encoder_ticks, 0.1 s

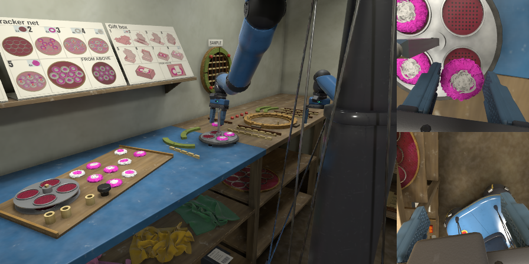R joints -3 24 85 0 -108 28, 572 -187 857, 0 0 -100, -42 -91 0, 94. L joints 7 43 48 -9 -99 -49, 636 317 847, -16 14 -98, 67 74 0, 55. Torso joints 670. Base. Camera -788 405 1233, 95 1 -30, 0 -100 -1
2011,2316,3012,2049,819,2370,94,2124,2542,2591,1941,921,1486,55,670,0,0,2048

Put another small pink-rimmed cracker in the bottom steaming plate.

2011,2316,3012,2049,819,2370,94,2129,2540,2560,1942,954,1486,52,670,0,0,2048
